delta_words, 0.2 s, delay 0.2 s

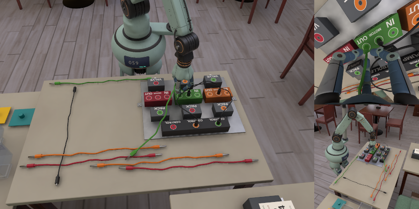R 119 784 765, 0 100 0, 57 0 -82, 21, tips 0 -19 146, 16 9 147, -16 9 146. Base. Camera 884, 1 76 65, 100 -1 0

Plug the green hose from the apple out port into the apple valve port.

R up 52 near 1 tipnear 3 ccw 11 tipleft 1 close 1t500501500i500501501m501499500 B500500500
